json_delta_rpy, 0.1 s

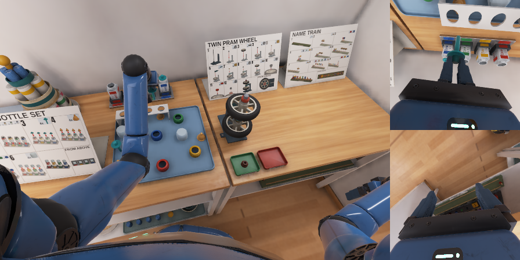R 367 -642 772, 0 0 -100, 0 100 0, 94. L 681 277 985, 56 9 -83, -17 99 0, 16. Base. Head 7 55. Camera 102 9 1509, 57 7 -82, 12 -99 0

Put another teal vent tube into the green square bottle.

{"left": {"position": {"x": 17.8, "y": 13.2, "z": 1.4}, "grip": 0.10}}
